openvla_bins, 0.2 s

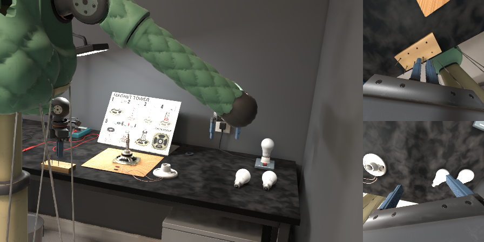R 194 69 1752, -8 97 23, 97 2 26, 110. L -533 144 1704, -8 97 24, 51 25 -82, 13. Base. Camera 659, 8 -97 -23

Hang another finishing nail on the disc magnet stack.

128 128 128 128 128 128 255 128 132 129 128 128 128 29 128 128 128
